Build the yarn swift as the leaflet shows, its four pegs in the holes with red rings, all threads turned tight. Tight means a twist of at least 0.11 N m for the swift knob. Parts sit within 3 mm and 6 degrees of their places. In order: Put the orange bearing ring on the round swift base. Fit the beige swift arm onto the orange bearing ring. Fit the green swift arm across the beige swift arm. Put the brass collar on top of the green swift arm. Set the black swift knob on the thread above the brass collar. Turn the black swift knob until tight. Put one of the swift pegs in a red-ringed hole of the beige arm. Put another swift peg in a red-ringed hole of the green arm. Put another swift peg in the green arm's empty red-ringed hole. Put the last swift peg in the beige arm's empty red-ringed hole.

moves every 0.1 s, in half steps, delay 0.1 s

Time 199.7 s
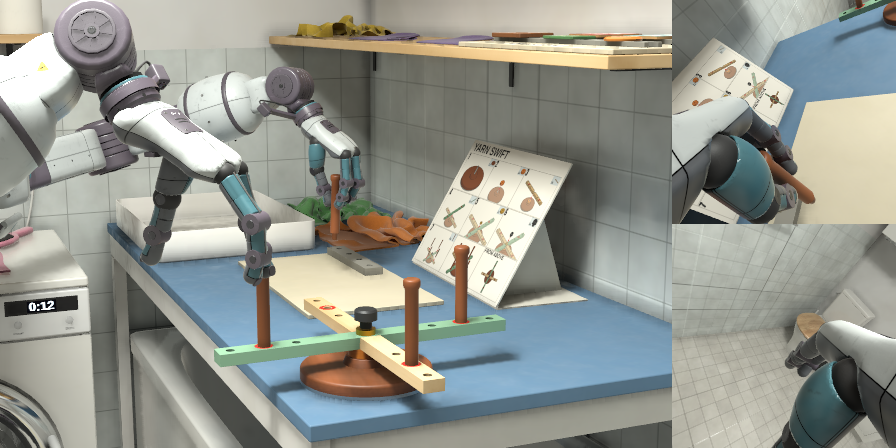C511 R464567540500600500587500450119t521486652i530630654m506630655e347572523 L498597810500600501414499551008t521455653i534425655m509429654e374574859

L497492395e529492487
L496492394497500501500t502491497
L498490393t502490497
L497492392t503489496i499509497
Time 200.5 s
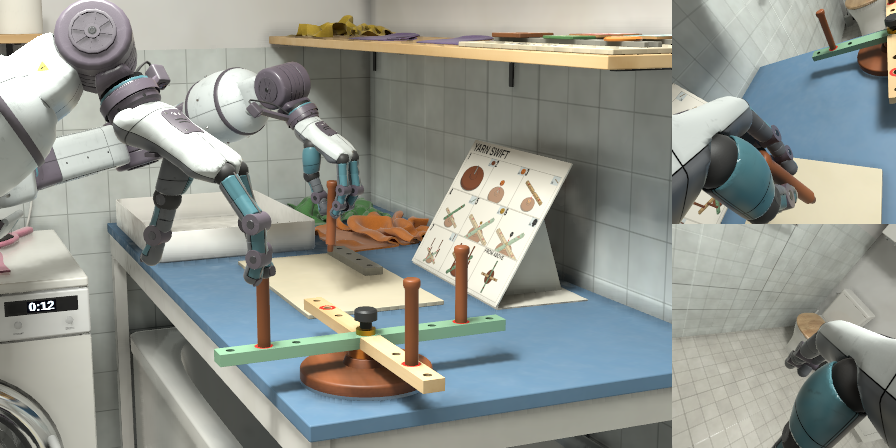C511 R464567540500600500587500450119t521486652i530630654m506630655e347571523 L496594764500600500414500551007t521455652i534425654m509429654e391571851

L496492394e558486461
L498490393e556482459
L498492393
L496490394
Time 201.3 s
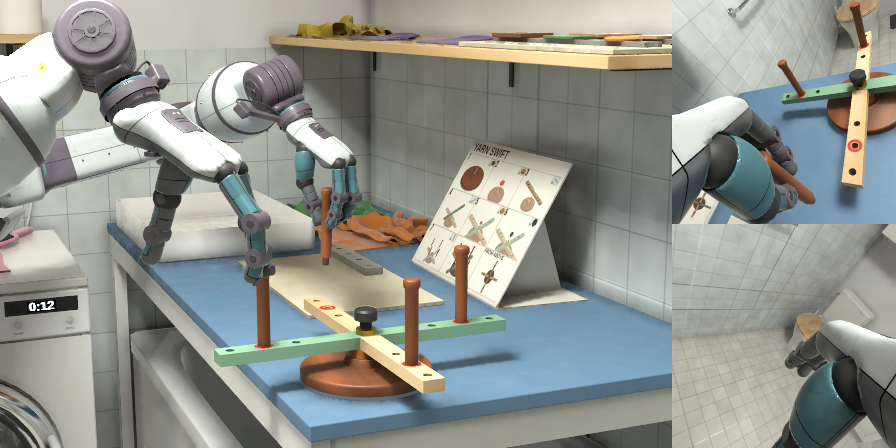C511 R464567540500600500587500450119t521486652i530630654m506630655e347572523 L495590719499600500414499551008t521456653i534426655m509429654e416565831

Re498498499 L497488392t502493498i498507498m499500500
L496502401i499507498m500499500
L497516414t502494498e543494439
L500522439
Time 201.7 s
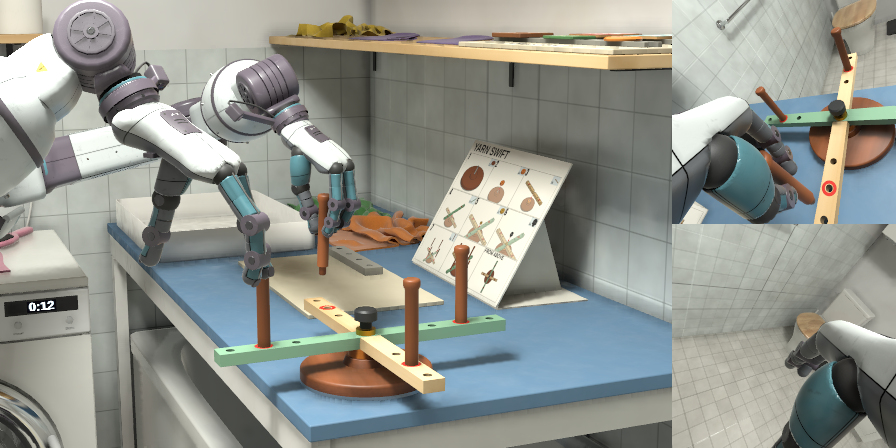C511 R463567540500600500587500450119t521486652i530630654m506630655e347572523 L494589697500600500414500551008t521456653i534425655m509429654e427561816

L499532471m500501500
L497528493t503491498i498508497m500502500
L499514502t503492498
Lm500501500
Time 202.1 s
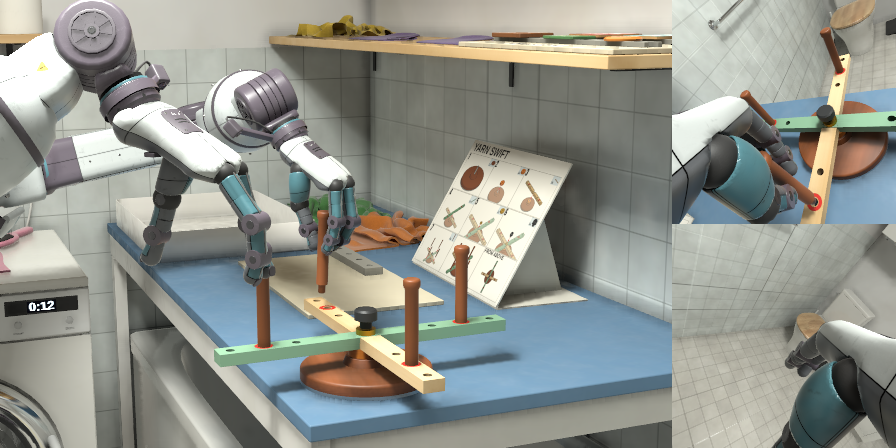C511 R464567540500600500587500450119t521486652i530630654m506630655e347571523 L493595691500600500414500551008t521456653i534426655m509429654e431562811

Li499507498
hold
L500502500
L502506501t502493498m500499500
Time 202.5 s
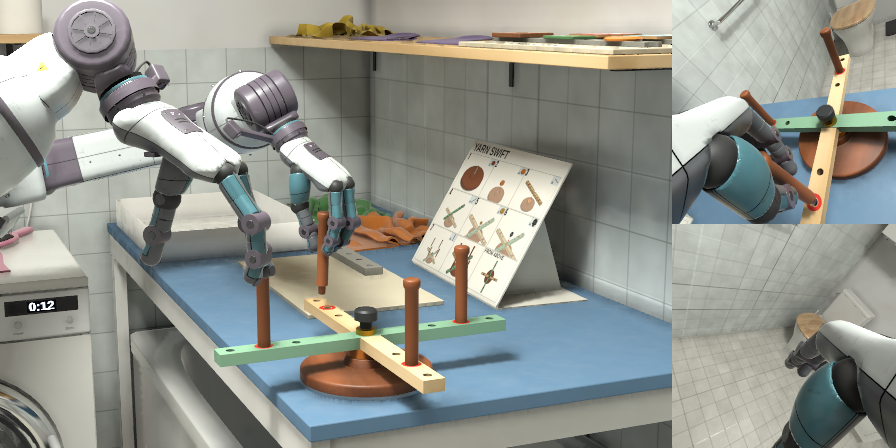C511 R464567540500600500587500450119t521486652i530630654m506630655e347571523 L494595691500600499414500551008t522456653i534426655m509429654e431563811

L502510501i499506498
L503510499t502494499
L503510499m500501500
L504510500
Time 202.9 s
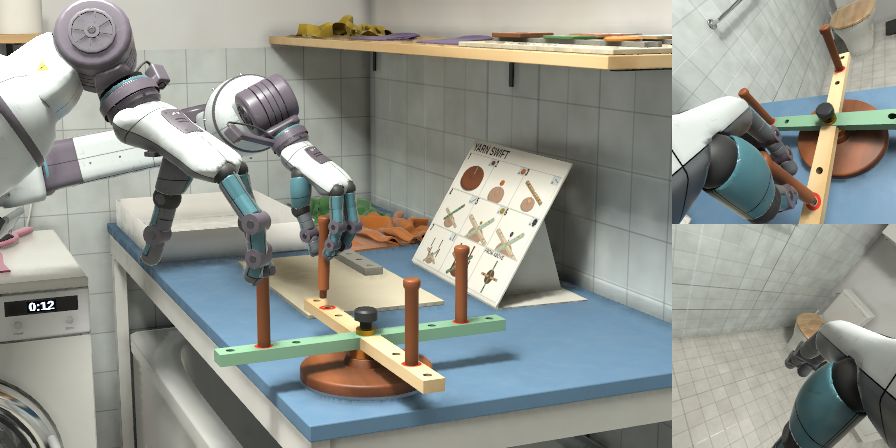C511 R464567540500600500587500450119t521486652i530630654m506630655e347571523 L494597691500600499414500551009t522456653i534426655m509428654e431564811

L503510502
L503510502
L504510500t502495499i499505499m500499500
L504510500
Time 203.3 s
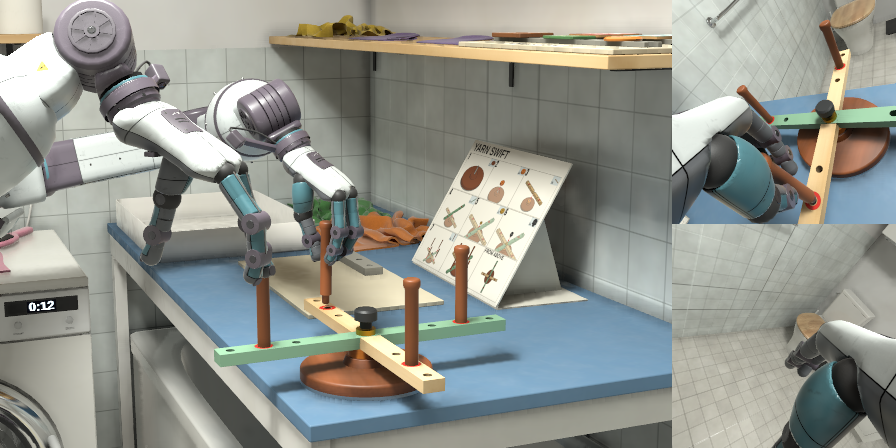C511 R464567540500600500587500450119t521486652i530630654m506630655e347571523 L495599691500600499414500551009t522456653i534426655m509429654e431565811

L504510500t502496499i499504499
L504510500t502497499
L504510500
L503510499
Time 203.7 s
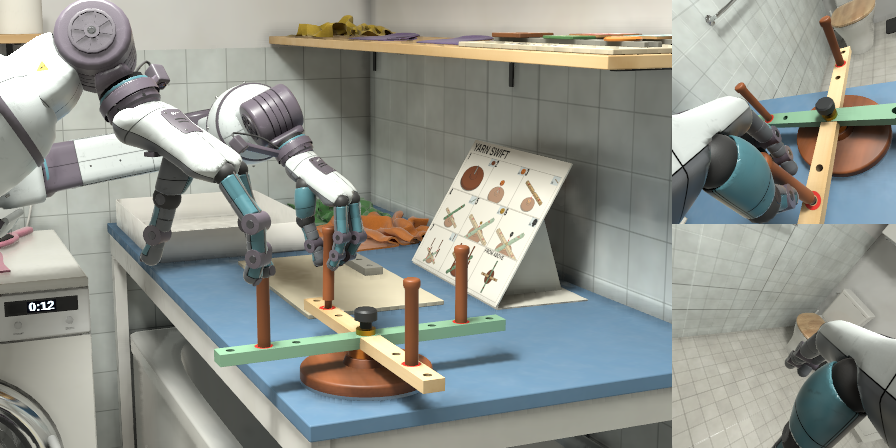C511 R464567540500600500587500450119t521486652i530630654m506630655e347571523 L496601691500600499414500551010t522457653i534425655m509428654e432566811

L501510498m500501500
L498510499t501495498
L500510500i499505498m500501499
L500510500t501494498i499506498m500502499e499498502
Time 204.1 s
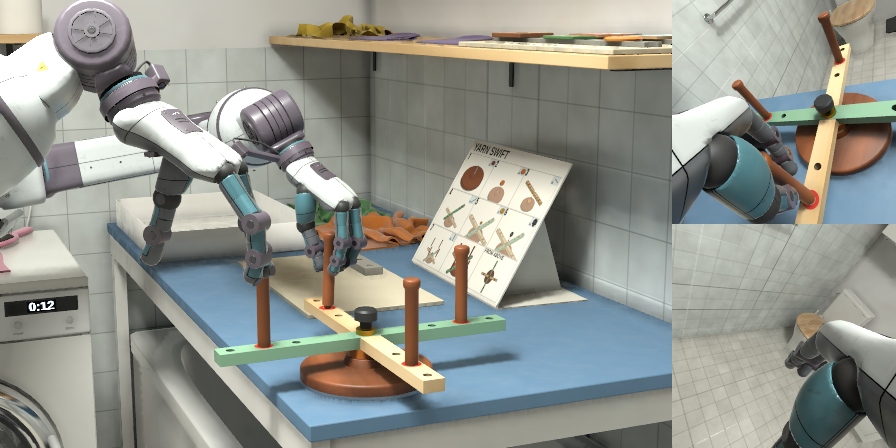C511 R464567540500600500587500450119t521486652i530630654m506630655e347571523 L496603691500600499414500551009t522457653i534426655m509428655e432567811

L500508500t502492498i499506498
Lt502489498i499507498m500503499
hold
Lt502490498
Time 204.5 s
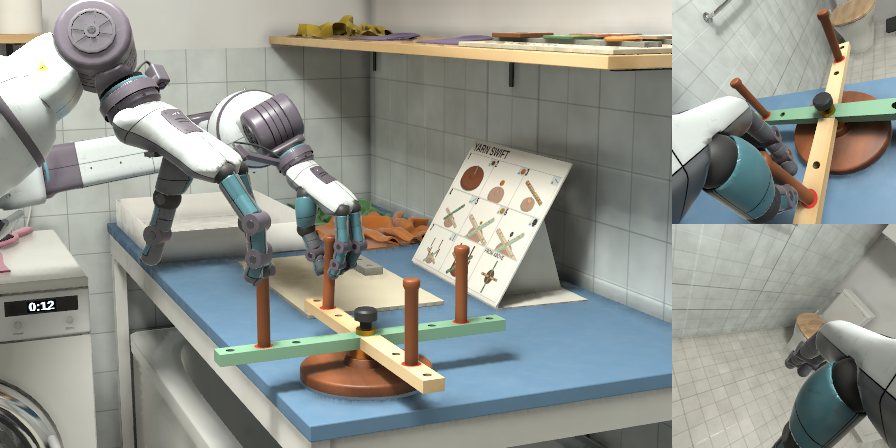C511 R464567540500600500587500450119t521486652i530630654m506630655e347572523 L496605691500600499414500551008t522456653i534426655m509429654e432567811

L500502500t502493498i498507498m500502500
L500502500t502494498i498506498m500501500
Lt502496499i499505498
L500502500t502496499m500500499
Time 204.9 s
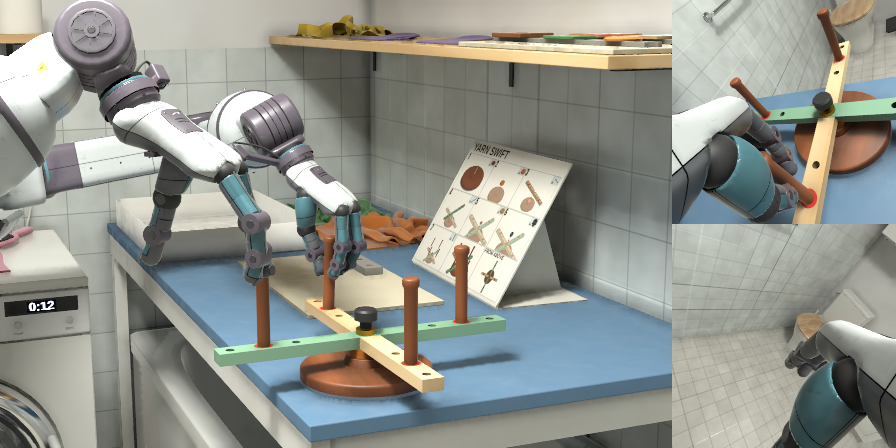C511 R464567540500600500587500450119t521486652i530630654m506630655e347572523 L496605691500600499414500551008t522456653i534426655m509429654e432567811

Lt501497499i499504499
L500502500
Lt501495499i499505499
Lt502493498i499506498m500501500
Lt501495499i499504499
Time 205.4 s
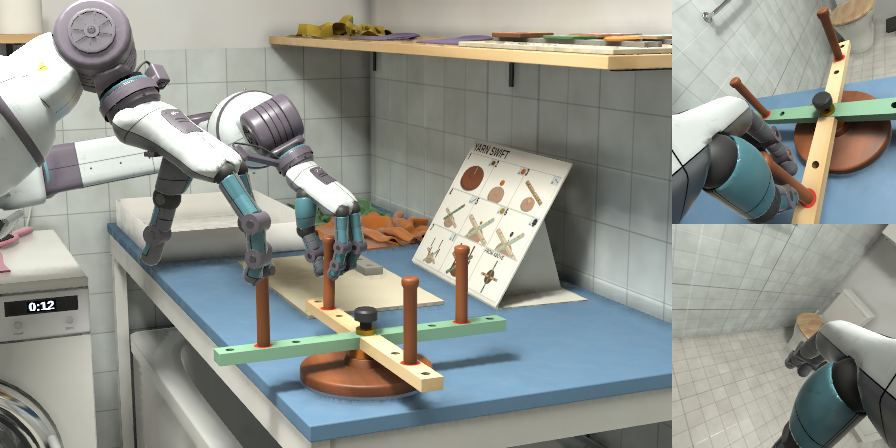C511 R464567540500600500587500450119t521486652i530630654m506630655e347572523 L496605691500600499414500551009t521457653i534426655m509429654e432567812

Lt500498500i500501500m500501500
Lt500501500i500499500m500499500
Lt500501500
Lt500501500i500499500m500498500
Lt500501500i500499500
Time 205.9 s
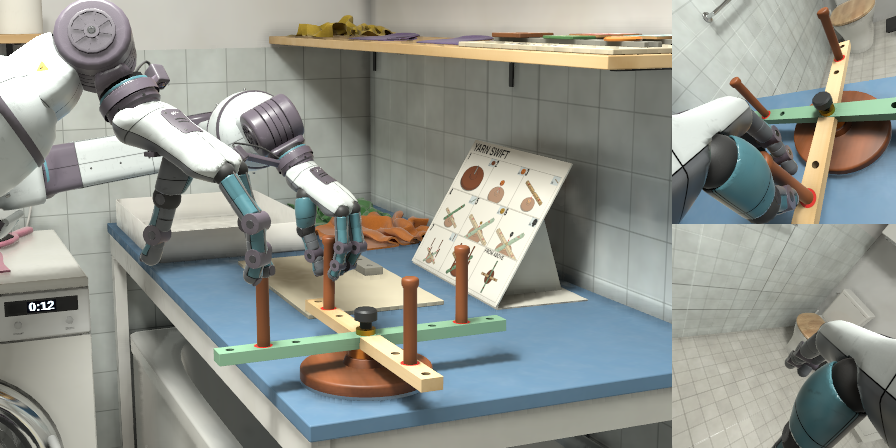C511 R464567540500600500587500450119t521486652i530630654m506630655e347572523 L496605691500600499414500551011t521458653i534424655m509428654e432567812

Lt500503500i500496500m500497500
Lt500507500i499494500m500493500
Lt500510500i500492500m500490501
Lt500511500i500491500m500488501
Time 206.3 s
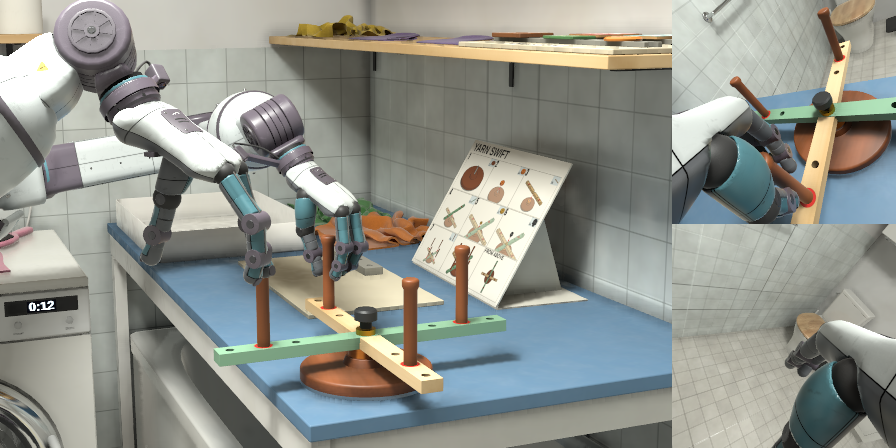C511 R464567540500600500587500450119t521486652i530630654m506630655e347572523 L496605691500600499414500551016t521460653i534422655m509425654e432567812

Lt500509500i500493500m500491501
Lm500495500
hold
hold
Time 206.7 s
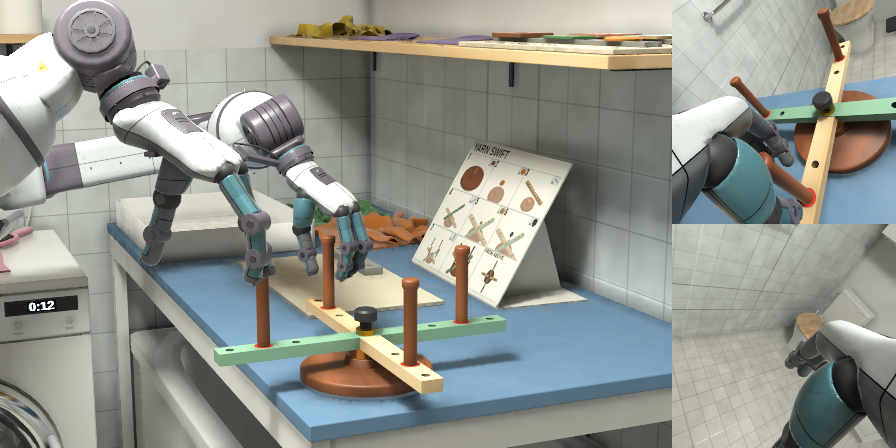C511 R464567540500600500587500450119t521486652i530630654m506630655e347572523 L496605691500600499414500551041t521473653i534411655m509412655e432567812

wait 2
L500498500
L500484500
L500464500
L500442500
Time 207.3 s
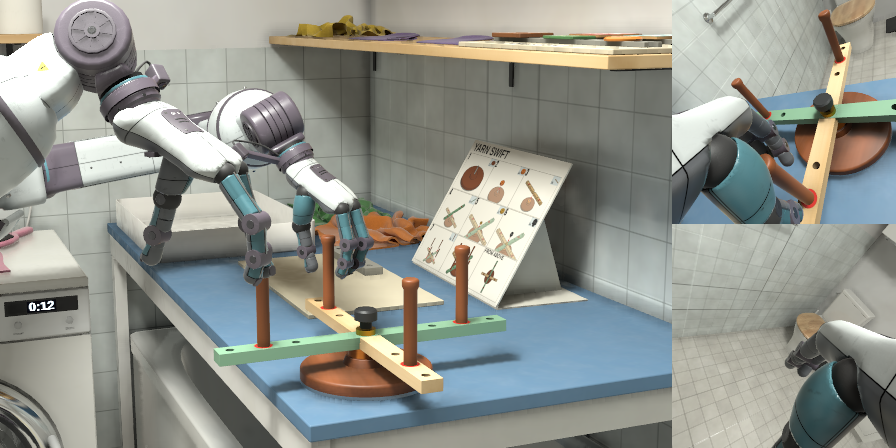C511 R464567540500600500587500450119t521486652i530630654m506630655e347572523 L496603691500600499414500551042t521473653i534411655m509411655e432567811

L500428500e500462493
Re500498500 L498418499e500452488
L498416499502500501500
L500422500
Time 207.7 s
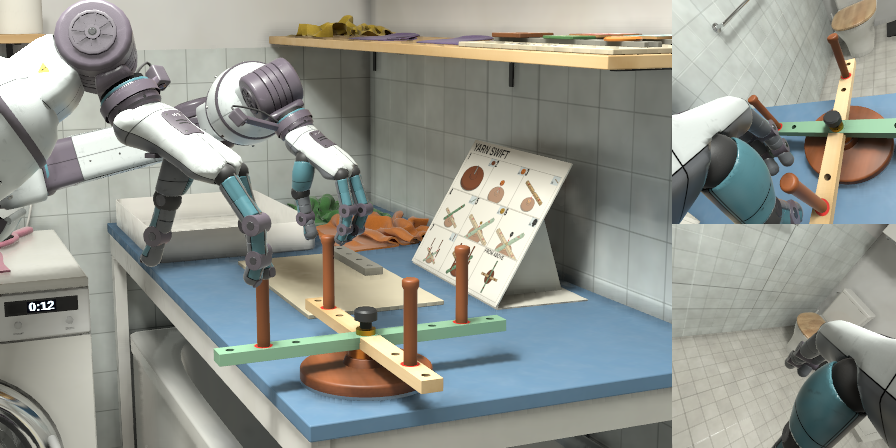C511 R464567540500600500587500450119t521486652i530630654m506630655e348573523 L496587691500600499414500551042t521474653i534411655m509411655e431560810

L497450501
L500472500
L503490499
hold
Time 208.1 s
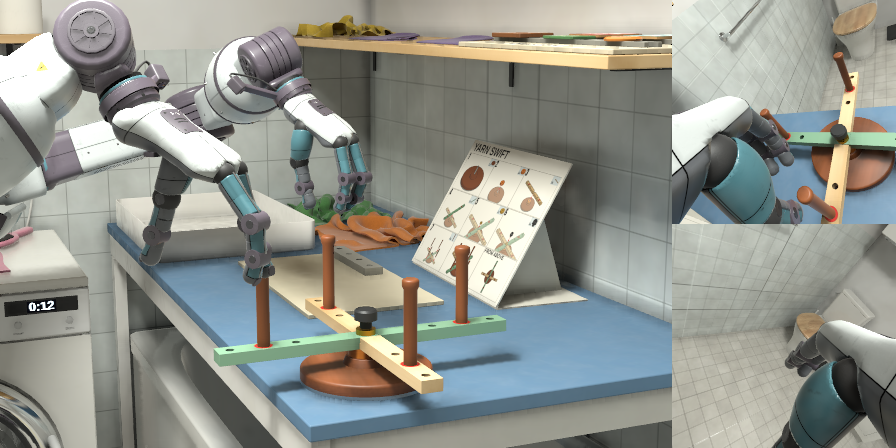C511 R464567540500600500587500450119t521486652i530630654m506630655e347572523 L496578691500600500414500551042t521474653i534411655m509411655e432554808

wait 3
L500500500
hold
L500498500
hold
hold
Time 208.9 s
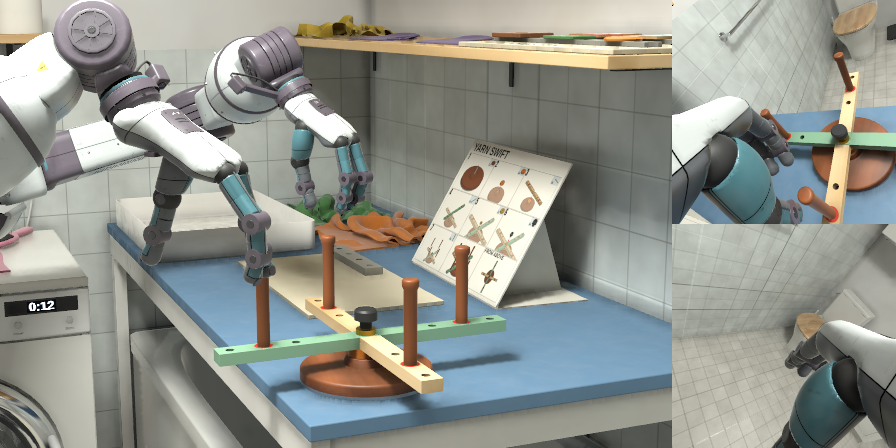C511 R464567540500600500587500450119t521486652i530630654m506630655e347572523 L496577691500600500414500551042t521474653i534411655m509411655e432554808

hold
hold
hold
hold
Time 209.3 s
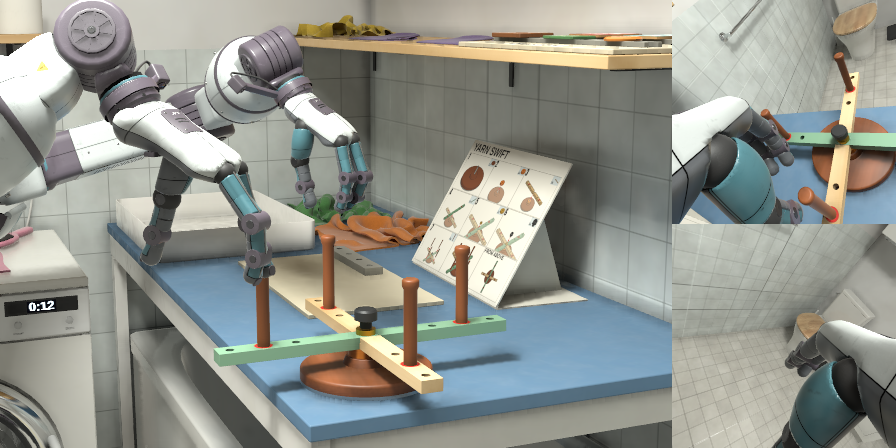C511 R464567540500600500587500450119t521486652i530630654m506630655e347572523 L496577691500600500414500551042t521474653i534411655m509411655e432554807

hold
hold
hold
hold
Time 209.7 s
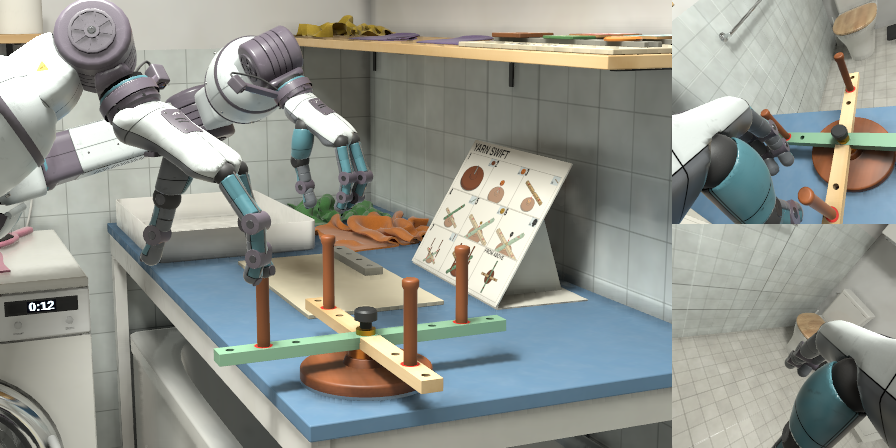C511 R464567540500600500587500450119t521486652i530630654m506630655e347572523 L496577691500600500414500551042t521474653i534411655m509411655e432554807

done
